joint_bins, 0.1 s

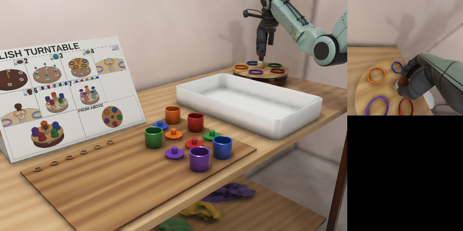R joints 19 29 92 -21 -92 31, 674 -262 934, -3 1 -100, 56 -83 -3, 36, tips 19 29 148, 31 83 150, 8 84 150, -13 49 79. Torso joints 645. Base. Camera -123 1044 1245, 67 -64 -38, -69 -72 -1

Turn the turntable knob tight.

135 126 131 150 133 97 79 128 128 128 128 128 128 128 128 128 128 128 128 128 128 128 128
